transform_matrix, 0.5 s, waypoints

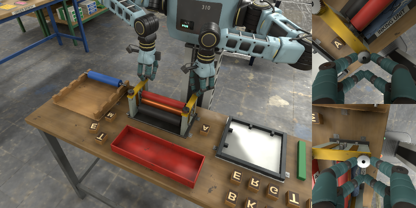R 397 -96 963, 0 0 -100, -99 -11 0, 19, tips 18 -18 131, 19 17 131, -19 5 127, -19 -6 127. L 382 128 963, 0 0 -100, -66 -75 0, 20, tips 19 18 130, 19 -18 131, -19 -5 126, -19 6 127. Base. Camera 1025 273 1469, -65 -35 -67, -46 89 -1
right matrix: 0.112 -0.994 0.001 0.397 -0.994 -0.112 -0.001 -0.096 0.001 0.000 -1.000 0.963; gripper: 0.019; thumb: 0.018 -0.018 0.131; index: 0.019 0.017 0.131; middle: -0.019 0.005 0.127; ring: -0.019 -0.006 0.127
left matrix: 0.753 -0.658 0.000 0.382 -0.658 -0.753 0.001 0.128 0.000 -0.001 -1.000 0.963; gripper: 0.020; thumb: 0.019 0.018 0.130; index: 0.019 -0.018 0.131; middle: -0.019 -0.005 0.126; ring: -0.019 0.006 0.127
base: 0.000 0.000 0.000

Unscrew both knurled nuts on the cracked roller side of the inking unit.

right matrix: 0.985 -0.174 0.000 0.381 -0.174 -0.985 0.000 -0.112 0.000 0.000 -1.000 0.963; gripper: 0.005; thumb: 0.018 -0.003 0.124; index: 0.019 -0.010 0.118; middle: -0.019 -0.007 0.120; ring: -0.019 0.006 0.120
left matrix: 0.847 0.532 -0.004 0.380 0.532 -0.847 0.001 0.105 -0.002 -0.003 -1.000 0.963; gripper: 0.005; thumb: 0.019 0.002 0.124; index: 0.019 0.007 0.119; middle: -0.019 0.007 0.120; ring: -0.019 -0.005 0.122
